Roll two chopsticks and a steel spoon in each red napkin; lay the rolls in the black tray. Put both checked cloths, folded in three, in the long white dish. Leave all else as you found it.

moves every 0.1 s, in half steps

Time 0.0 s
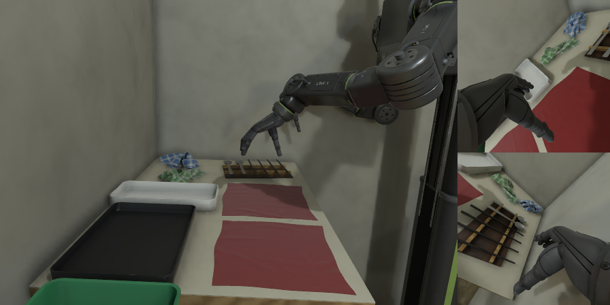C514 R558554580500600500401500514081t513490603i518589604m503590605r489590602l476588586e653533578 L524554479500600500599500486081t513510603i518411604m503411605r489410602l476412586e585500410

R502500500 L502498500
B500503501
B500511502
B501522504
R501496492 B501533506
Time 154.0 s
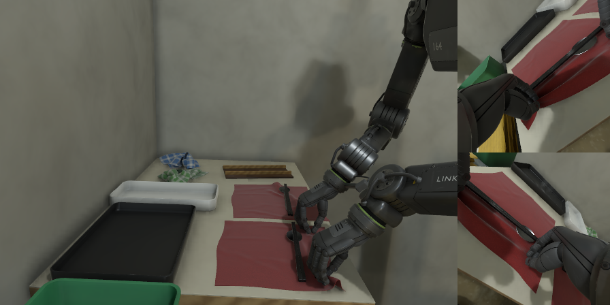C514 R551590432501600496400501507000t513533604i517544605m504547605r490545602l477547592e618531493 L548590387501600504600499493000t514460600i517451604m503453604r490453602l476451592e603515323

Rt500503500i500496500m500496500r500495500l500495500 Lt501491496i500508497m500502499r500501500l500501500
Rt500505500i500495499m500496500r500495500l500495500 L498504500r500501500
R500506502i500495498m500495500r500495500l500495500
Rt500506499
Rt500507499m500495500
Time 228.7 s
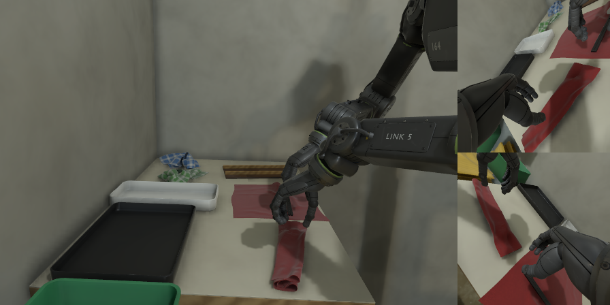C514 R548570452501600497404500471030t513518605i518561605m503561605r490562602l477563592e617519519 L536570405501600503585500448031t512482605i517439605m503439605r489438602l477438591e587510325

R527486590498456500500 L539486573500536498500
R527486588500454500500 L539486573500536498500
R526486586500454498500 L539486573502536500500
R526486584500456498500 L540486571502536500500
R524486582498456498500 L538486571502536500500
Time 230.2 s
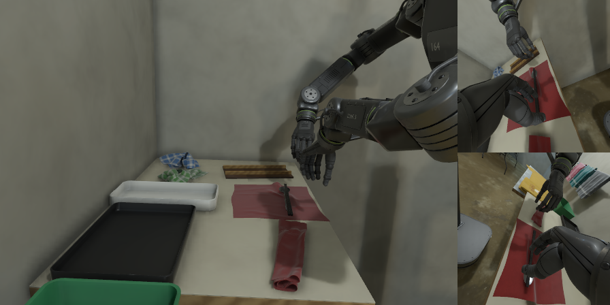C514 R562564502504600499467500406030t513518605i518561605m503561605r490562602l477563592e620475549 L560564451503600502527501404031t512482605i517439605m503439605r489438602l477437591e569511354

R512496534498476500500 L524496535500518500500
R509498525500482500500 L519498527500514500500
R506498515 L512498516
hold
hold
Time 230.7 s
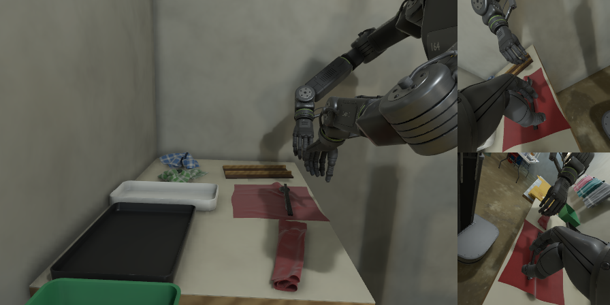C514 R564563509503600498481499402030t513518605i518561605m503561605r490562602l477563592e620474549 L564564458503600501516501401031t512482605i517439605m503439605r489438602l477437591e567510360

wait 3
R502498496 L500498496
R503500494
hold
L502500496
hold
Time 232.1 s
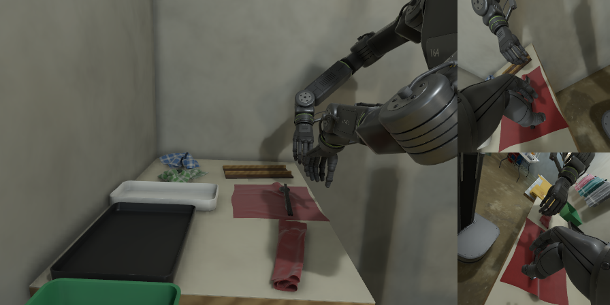C514 R564569508503600499481499402030t513518605i518561605m503561605r490562602l477563592e620479549 L564568457503600502516501401031t512482605i517439605m503439605r489438602l477437591e567515359

R502560498e498562498 L502562498e502556500
R502554498e498558500 L502558498e500554500
R502552498e498556500 L502554498e500554500
R502550498e498554500 L502550498e498552500
R502540498e500548502 L502540498e496550500
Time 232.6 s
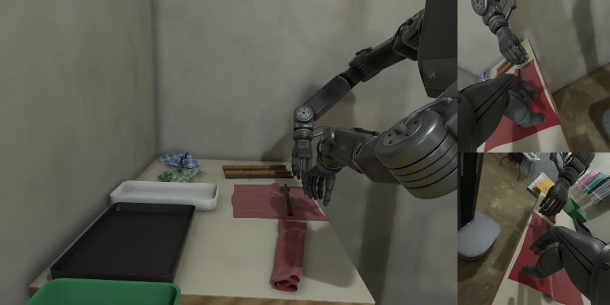C514 R564581508503600499481499402030t513518605i518561605m503561605r490562602l477563592e620491548 L564581457503600502516501401031t512482605i517439605m503439605r489438602l477437591e568527360

R502522498 L502524498e496534498
R502508498 Le496516498
hold
hold
R502504496t500499500i500501500m500501500l500501500 L502502498t500501500l500499500
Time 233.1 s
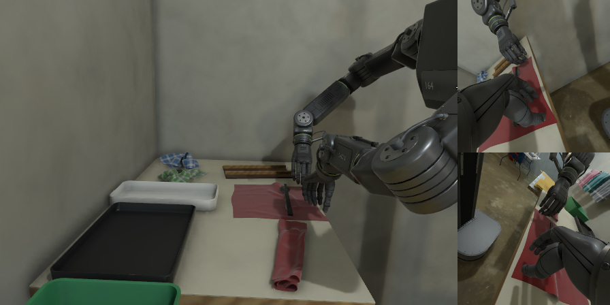C514 R564584508503600499481499402030t513518605i518561605m503561605r490562602l477563592e620495549 L564584457503600502516501401031t512482605i517439605m503439605r489438602l477437591e567531359

R502508498 L502508498
R502514498 L502512498
R502516498 L502516496
R502518498 L502516496
R502516498500500500500 L502516496
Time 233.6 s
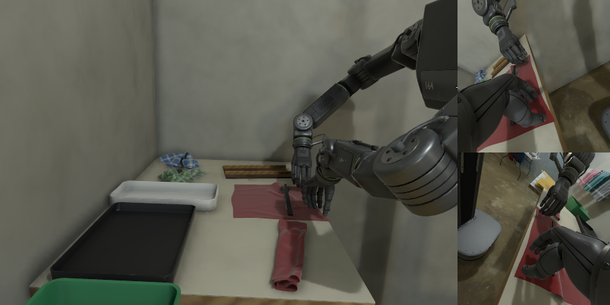C514 R564587508503600498481499402032t513517605i518562605m503562605r490562602l477563592e619497548 L564587457503600502516501401032t512483605i517439605m503439605r489438602l477436591e568532360

R502514498 L504514499
R502512498 L504512499
L502508498
hold
R502500496
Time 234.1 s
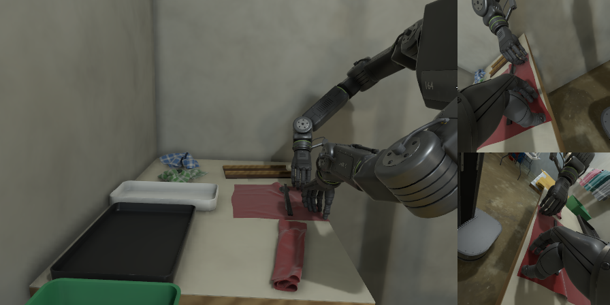C514 R564589508503600498481499402032t513517605i518562605m503562605r490562602l477563592e619499548 L564589457503600502516501401032t512483605i517439605m503439605r489438602l477436591e569533360

hold
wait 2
R502500498 L502500498
R502502498 L502504498
R502506498 L502506498
R502508498 L502508498
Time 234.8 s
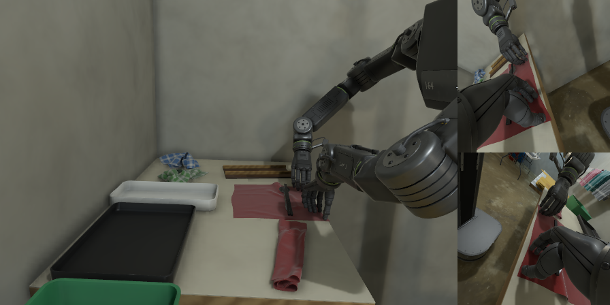C514 R564590508503600498481499402032t513517605i518562605m503562605r490562602l477563592e619499548 L564590457503600502516501401032t512483605i517439605m503439605r489438602l477436591e569533360

L502510498m500499500
L502508498
R502506500 Lt501500500m500499500
L500506498
R502506500498500500500t500500499 Lm500499500
Lt502499500
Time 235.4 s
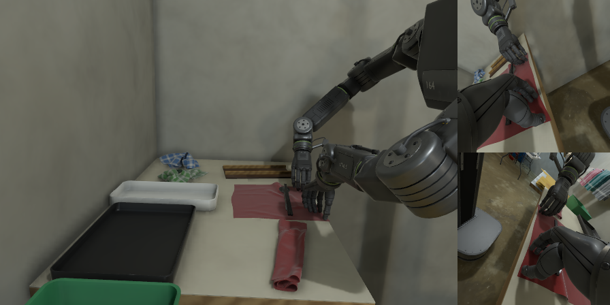C514 R564590508503600499481499402032t513517604i518562605m503562605r490562602l477563592e619499548 L564590457503600501516501401032t512483604i517439605m503439605r489438602l477436591e569533360

Li500499500
Lm500499500
Ri500499500r500499500l500499500 Lt502499500
Rt500505500i500497500m500499500r500495500l500495500
Rt501510499i499494499m500498500 Lt501497500i500501500m500501501r500502500l500502500
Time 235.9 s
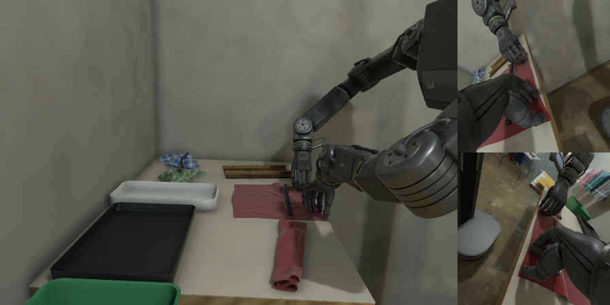C514 R564590508503600498481498402030t513518604i518561605m503561605r490559602l477561592e619499548 L564590457503600501515501401032t512483604i517439605m503438605r489438602l477437591e569533360

R502506498t501517497i499491498m500496499r500496500 L502506500t501493499i500504499m500501500r500505500l500506500
Rt502518495i499489497m500494498r500497500l500497500 Lt502485497i500508498m500503499
R502504496t501514496i500490498m500494499r500497500l500496500 L502506500t502479494i500511497m500505498r500504500
Rt501509498i500492499m500495500r500496500l500496500 L500506500i500509498m500506499r500503500l500502500
R500504496i500493499m500496500r500496500l500496500 L500504500i500506499m500506500r500503500l500503500
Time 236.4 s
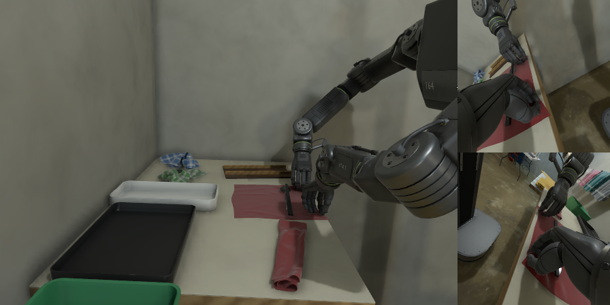C514 R564590507503600497481498402002t514538599i517551604m503555604r490554602l477555592e619499547 L564590458503600502515502401004t514463599i517450603m503441604r489444602l477443591e569533361

Rt500503499i500493498m500495500r500496500l500496499 Lt500499500i500502500r500503500l500503500
R502506498t500503499i500492498m500495500r500496500l500496500 L500504498t498513506i500494503m500497502r500501500l500501500
R502506498 L500506500t498512505i500494502m500499501r500502500l500501500
R502506498t500504499m500496500r500497500l500498500 Lt499502502i500499501m500502500r500502500l500502500
R502506498t500506498i500493498m500496500r500497500l501497500 L500506500t500501502i500502501m500504501r500503500l500504500
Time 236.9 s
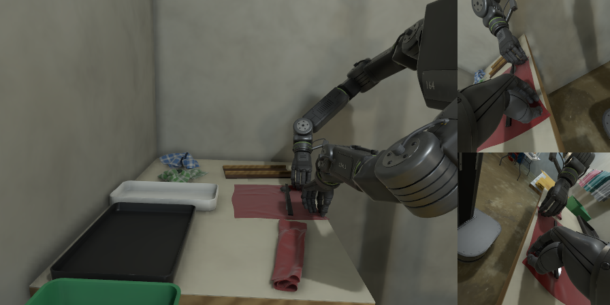C514 R564590507503600498481498402000t514538600i517548604m503550603r490549602l476550592e619500547 L564590459503600502515502401012t513469603i517448604m503442604r490448602l477446591e569533362

R502506498i500492498 L500506500t500501501m500509501
R500506496t500507498m500496500r500498500 L500506500t500500502i500503501m500504501r500504500l500504500
Rr500498500l500498500 L500508500t500499500i500501500m500501500r500503500l500502500
Rt501508497i499492497m500496499r500498500 Lt501490497i500505498m500502499r500503500l500502500
R502506496t501509496i499491497m501496499r500498500l500498500 L500508500t502482493i500510496m500505498r500502500l500502500
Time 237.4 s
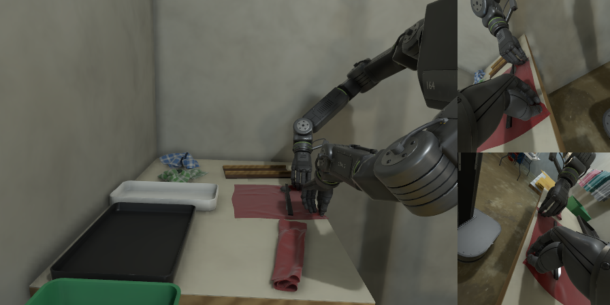C514 R564590506503600498481498402000t514538601i518547604m503548604r490546602l477547592e618500547 L564590459503600502515502401007t513467604i517451605m503445605r490452602l476450591e569533362

R500506496 Lt502481492i500511496m500507498r500502500
hold
Rt501510496m500497499r500499500l500499500 Lt502489495m500504499
Ri499491497
R502506498r500499500 L502506498500500500500m500501500l500501500
Rm500497499l500499500 Lt503490495r500501500
Ri500490496r500499500
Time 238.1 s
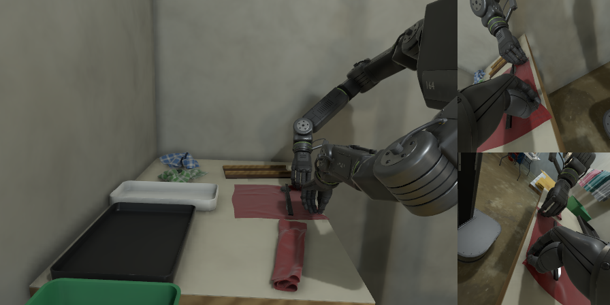C514 R564590506503600498481498402000t513538601i517547605m504546604r490543602l477545592e618500547 L564590460503600502516502401000t512458601i518455604m503451603r490454602l476453591e569533363

Rt502511495 Lm500501500
Rm500497499 Li499508497
Lt501507504i499499502m500500502r500502500l501502500
Lt501505504i499501502m500502502r500504500l501504500
L500504496t501503503i499502501m500502501r500505500l500504500
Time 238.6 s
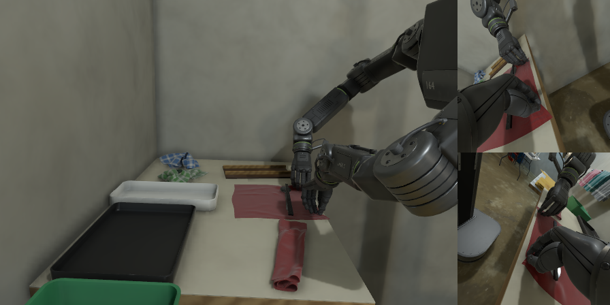C514 R564590506503600498481498402000t513538601i518546604m503545604r490543602l477545592e618500547 L564590460503600503516502401000t511463604i518456606m503452605r489457602l477455591e569533363

R502502498 L500502496t501497501i500505500m500504501r500505500l500504500
R502496498 L500498498t501496500i500506498m500505500r500504500l500504500
R500492498l500499500 L498492498m500505500
R500486498 L500488496m500506499
R500482498r500499500 L500482496m500506500
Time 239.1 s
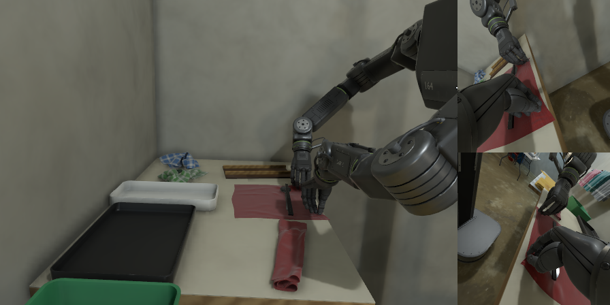C514 R563589506503600498481498402000t513538601i518547605m503546604r490543602l477544592e618499548 L564589460503600502516501401000t511465606i518459605m503458606r489462602l477460591e568533362

R502482498 L500482498t502489497i499504499m500502499
R500484498 L500484498t503481494i499508497m501503498
Lt504474489i498512494m501505496
R500494498 Lt502500499i499500500m500501499r500496500l500496500
Li499500500
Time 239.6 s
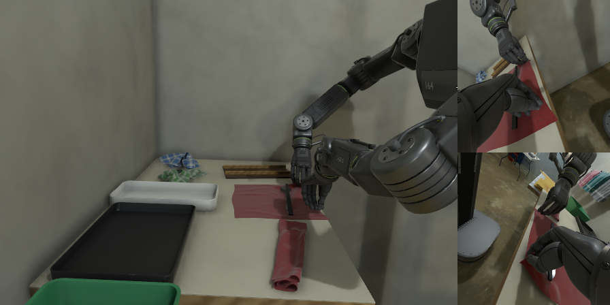C514 R563587506503600498481499402000t513538601i518547605m503546604r490542603l477544592e619498548 L564586460503600502516501401000t511460605i519459605m503457606r489461602l477459591e568532362

R502498498
Lt502496499i499503499m500502499
Lt502497499
hold
Li500502499
hold
Lt502496499i500502499
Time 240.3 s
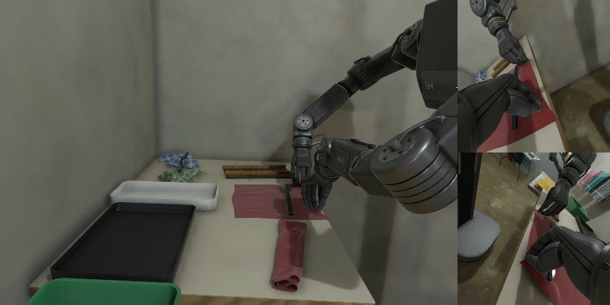C514 R563587506503600498481498402000t513538601i518547605m503546604r490542603l477544592e619498548 L563586460503600502516501401000t511464604i518458606m503458605r489458602l477456591e568532362

Lt502495499i499503499
hold
Lt501496498i500503499
Lt501497499i500502499
hold
Lt501496498i500503499
Li500503499
hold
Lm501502499
Lt501498500i499500500m501500500r500498500l500498501
Lt501508501i500491501m500492500r499489501l499492501
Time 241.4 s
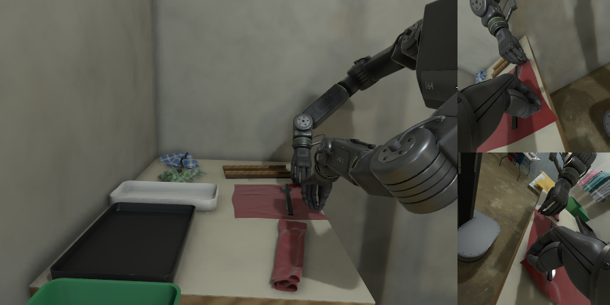C514 R563587506503600498481498402000t513538601i518547605m503546604r490542603l477544592e619498548 L563586460503600502516501401000t511464604i518457606m504457606r489457602l477455592e568532362

L502498496t501519501i502481501m500485501r500480501l499484501
Lt501522500i501480500m500483500r500484500l500484500
Li500485499r501491499l500488500
Lt500508500i498493499m500490499r500493499l501492499
Lr500495500l501494499
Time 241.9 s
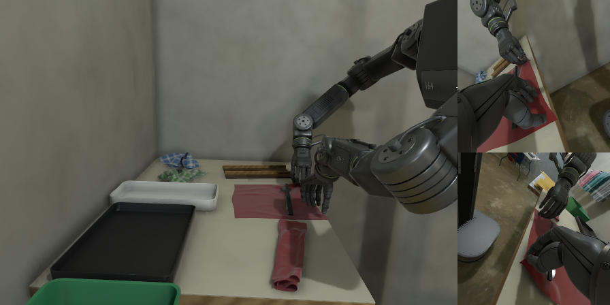C514 R563587506503600498481498402000t513538601i518547605m503546604r490542603l477544592e619498548 L564586460503600502516501401037t512486605i518436605m504438605r489437602l476436592e568532362

hold
Lm500499500
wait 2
L502500496
L503500494
L503500492
L503498492
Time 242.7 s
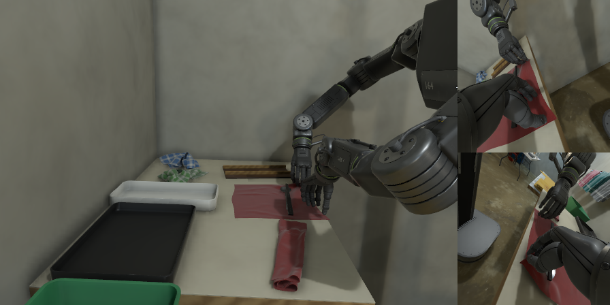C514 R563587506503600498481498402000t513538601i518547605m503546604r490542603l477544592e619498548 L564586459503600502516501401038t512486605i517436605m504435605r489435602l477433592e568532361

L503498492
L503498492
L503500492
L503500492
L503498492
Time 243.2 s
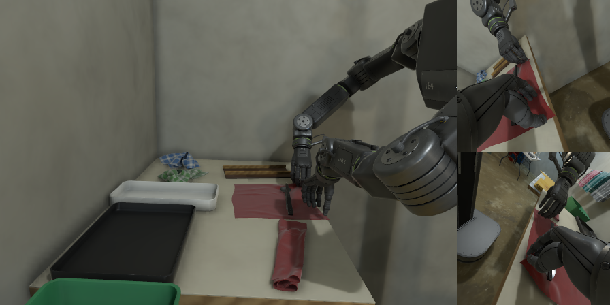C514 R563587506503600498481498402000t513538601i518547605m503546604r490542603l477544592e619498548 L564586458503600502516501401038t512486605i517436605m504435605r489435602l477433592e568532360

L503498492498500500500
L503498492
hold
L503498494
hold
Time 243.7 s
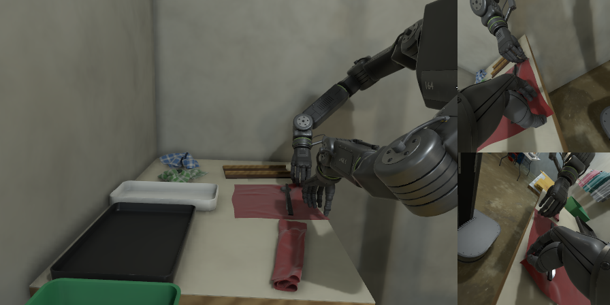C514 R563587506503600498481498402000t513538601i518547605m503546604r490542603l477544592e619498548 L564586457503600501516500401038t512486605i517436605m504435605r489435602l477433592e568532359

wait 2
L502500498
hold
L502502500
L502504502
L501506504
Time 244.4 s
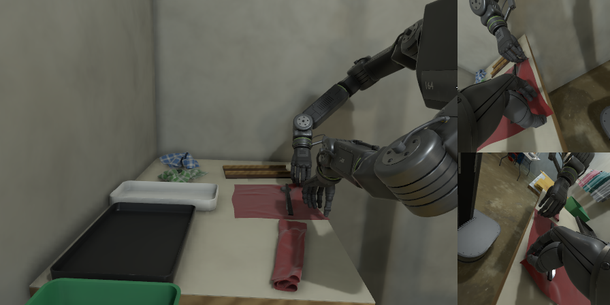C514 R563587506503600498481498402000t513538601i518547605m503546604r490542603l477544592e619498548 L564587457503600501516500401038t512486605i517436605m504435605r489435602l477433592e568532359

L501508506
L501510508
L501510508
L499508506
L501506504
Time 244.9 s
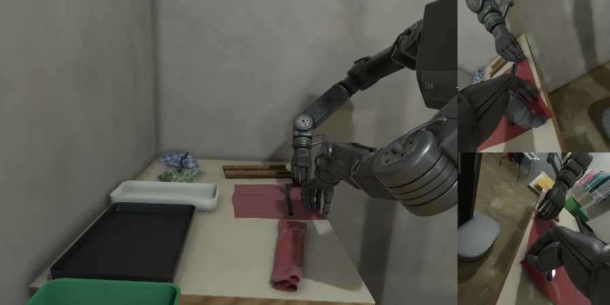C514 R563587506503600498481498402000t513538601i518547605m503546604r490542603l477544592e619498548 L564589459504600501516500401038t512486605i517436605m504435605r489435602l477433592e569533361

L502504502
hold
hold
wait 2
L502502498
L502504498
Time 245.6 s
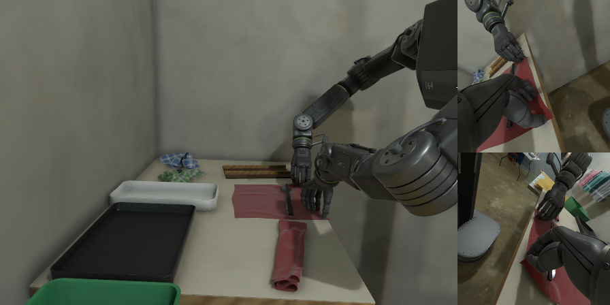C514 R563587506503600498481498402000t513538601i518547605m503546604r490542603l477544592e619498548 L564590459503600501516500401038t512486605i517436605m504435605r489435602l477433592e569533362

L502506498
L502506498
hold
Lt501499499
hold
L502504496
Lt501499500
hold
Lm500499501
Li501499500
Lm499499501
hold
L502504498t500497500i500502500m500500501r500504500l500505500
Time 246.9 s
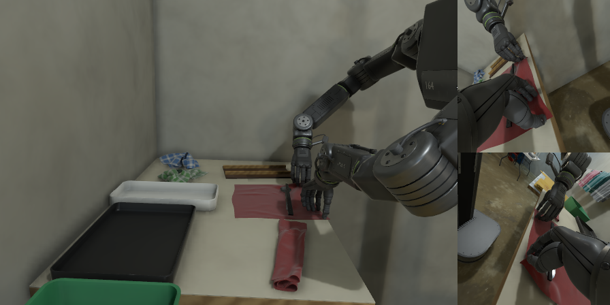C514 R563587506503600498481498402000t513538601i518547605m503546604r490542603l477544592e619498548 L564590459503600501516501401038t513486604i518435605m503436605r489435602l477433592e569533362

L500504500t501489499i499506500m500503500r500506500l500506500
Lt501482496i499510498m500505499
L500504500t501480495i499511498m500506499r500504500l500504500
L502504500t501485496i500510498m500506499r500504500l500504500
L502502500t501491498i500507499m500506500r500504500l500505500
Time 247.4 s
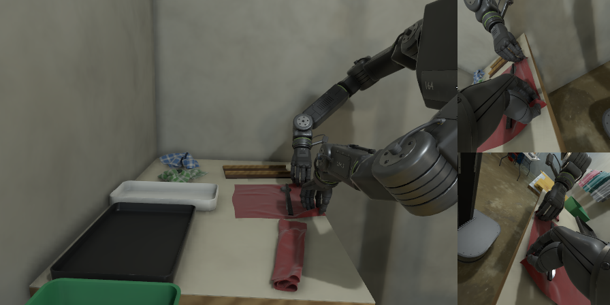C514 R563587506503600498481498402000t513538601i518547605m503546604r490542603l477544592e619498548 L564590460503600501516501401007t514464600i517448603m503442604r489443602l477441592e569533363

L502504500t501495499i500506499m500506500r500505500l500505500
L502504500m500505500r500505500l500505500
L500504500t500496499i500504499m500505499r500504500l500504500
L500504500m500504500r500504500l500503500
L500504500t500495499i500505499m500504500l500503500
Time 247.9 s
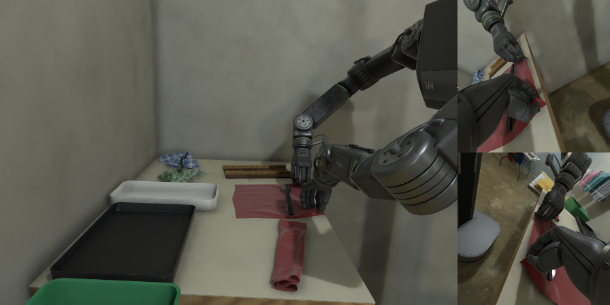C514 R563587506503600498481498402000t513538601i518547605m503546604r490542603l477544592e619498548 L564590461503600501516501401000t514462600i517450603m503448603r489449602l477447592e569533364

L502506500t500494498i500506499r500502500
L502506500m500503500r500502500l500502500
L502506500t500492497i500507498m500504500r500502500l500502500
L500504500i500507498r500502500l500502500
L500504502r500502500
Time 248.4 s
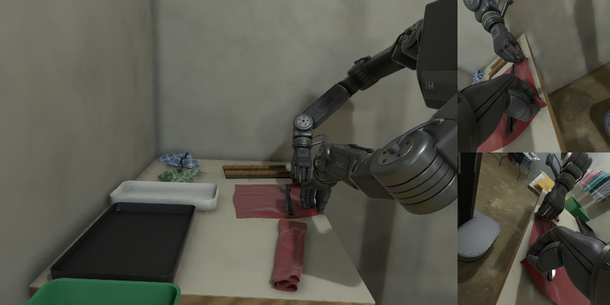C514 R563587506503600498481498402000t513538601i518547605m503546604r490542603l477544592e619498548 L564590462503600502516501401000t514462601i518451604m503451604r489452602l476451592e569533364

Lt500491496i499508497m500503499l501502500
L502506502r500502500
Li499509497
L500504500
L500504498
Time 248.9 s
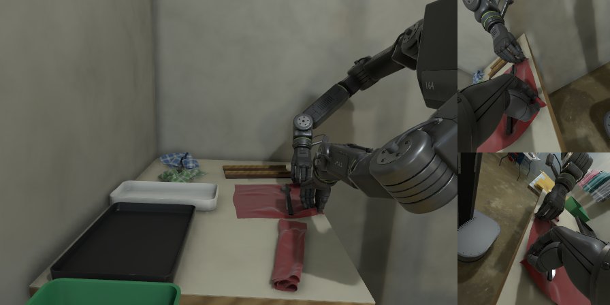C514 R563587506503600498481499402000t513538601i518547605m503546604r490542602l477544592e619498548 L564590462504600502516501401000t514462601i517451604m503453603r489454602l477452592e569533365

Lt501490496m501502500
Ll500501500
hold
Li500510497m500502499r500501500
Lt501489496
hold
Lm500502499l500501500
Li500511496m500503499r500501500
R500496498 L500504496t501488495
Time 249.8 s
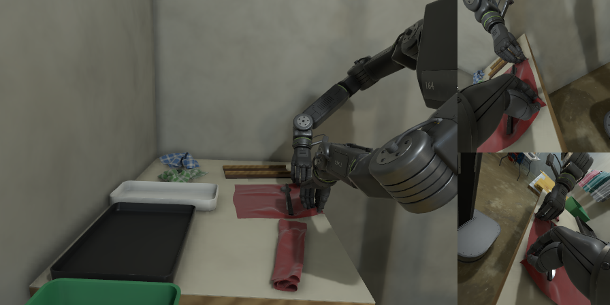C514 R563587506503600498481499402000t513538601i518547605m503546604r490542602l477544592e619498548 L563590462503600502516501401000t514462602i517451605m504454603r489456602l477454592e569533365

R498494498500500498500 L500500496
R498492498500500496500 L500496496500500498500
R496488498500500496500 L498490498l500501500
R494484497501500494500 L494482497500500496500i499512496r500501500
R490482499501500492500 L492474497501500494500
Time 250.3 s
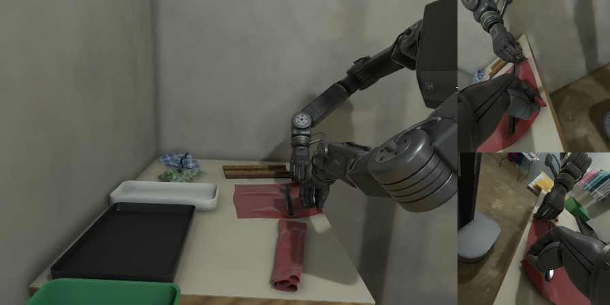C514 R563585506506600498481499402000t513538601i518547605m503546604r490542602l477544592e618497548 L563589462505600501516501401000t515462602i518450605m504455603r489456602l477455592e568533365

R486480498501500490500 L488472497501500492500
R482480498501500490500 L486470498501500492500t500487494m500502499
R480480498499500490500 L482472498499500492500
R478480499499500492500 L478474499499500492500
R476482499499500492500 L476478499499500490500
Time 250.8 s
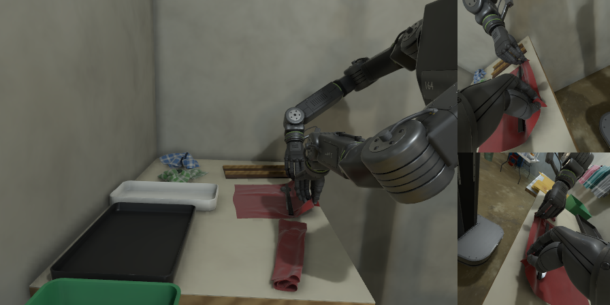C514 R559581506513599498481500402000t513538601i518547605m503546604r490542602l477544592e615499547 L559583462511599501516500401000t514462602i518450606m503455603r489457602l477455592e565529365

R476482499501500492500 L474478499501500490500
R476486499501500492500 L472480499501500492500
R474488499501500492500 L472482499501500492500
R474490499501500492500 L470486498499500492500
R472492499501500494500 L468490498499498492500
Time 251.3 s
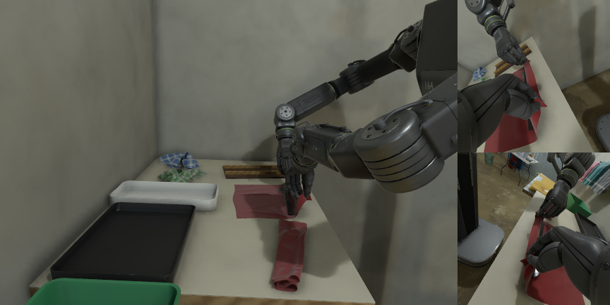C514 R553578506519598498481502402000t513538601i518547605m503546604r490542602l477544592e611502545 L553579462517598501515499401000t514462602i518450606m503455603r489457602l477455592e562526366

R472496499501500494500 L468494498499498492500
R472500499501500492500 L468498498501500492500
R472502499501500492500 L468502498501500492500
R472504499501500492500 L468504500501500492500
R472506499499500494500 L468508500501500492500
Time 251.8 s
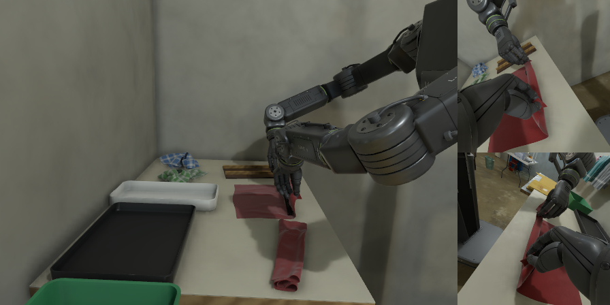C514 R547578506525597498481503402000t513538601i518547605m503545604r490542602l477544592e604506542 L546579463524597501516498401000t514462602i518450606m503455603r489457602l477455592e560524369

R474510499499500494500 L470512498499500492500i499513495
R476510499501500494500 L472514499501500494500
R478510497501500494500 L476514499501500494500
R482510498 L480514500
R484510498500500496500 L484512498500500496500
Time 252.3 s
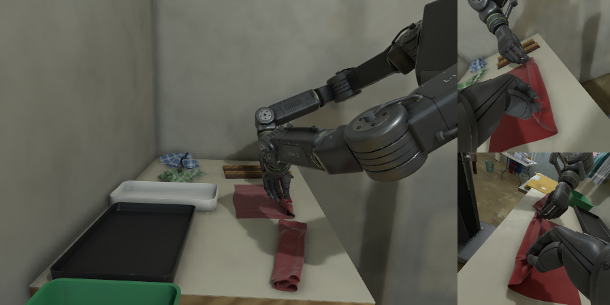C514 R541581506529596498481503402000t513538601i518547605m503545604r490542602l477544592e598510538 L540582463529596501515497401000t514462602i518451605m503455603r489457602l477455592e561524373

R488508499 L486510498
R492506499e479500489 L490508499
R496502500 L494504499
R498500500 L498502498
L500500498500500500500
